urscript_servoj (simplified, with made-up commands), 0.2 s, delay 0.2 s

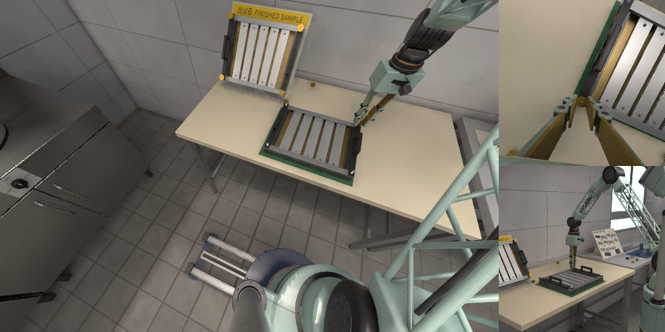R joints 0 35 107 1 38 163, 763 -4 76, 0 1 -100, -28 96 1, 25. Torso joints 41. Base. Camera 42 236 634, 47 20 -86, 39 -92 0
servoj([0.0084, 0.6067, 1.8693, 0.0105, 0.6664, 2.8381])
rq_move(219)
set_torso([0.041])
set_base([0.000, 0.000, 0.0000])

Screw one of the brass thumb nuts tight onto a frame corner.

servoj([0.0086, 0.6062, 1.8684, 0.0093, 0.6672, 2.7805])
rq_move(197)
set_base([0.000, 0.000, -0.0001])
